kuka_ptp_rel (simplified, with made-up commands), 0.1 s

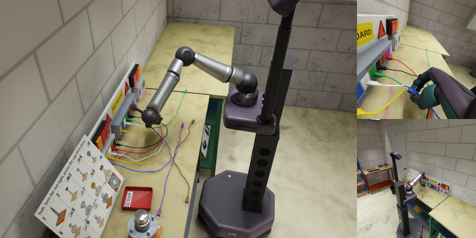R joints -9 67 45 80 104 -96 3, 550 176 946, 34 -15 -93, -21 -97 8, 8, tips 15 35 124, 24 58 126, 6 58 125, -10 42 56, -22 42 51. Torso joints 769. Base. Camera 63 1468 2070, 19 -76 -62, -97 -24 0

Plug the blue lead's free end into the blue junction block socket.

PTP_REL {A1 -0.33, A2 1.38, A3 -0.90, A4 -2.20, A5 -2.30, A6 1.97, A7 -2.42}
GRIP(0.0)
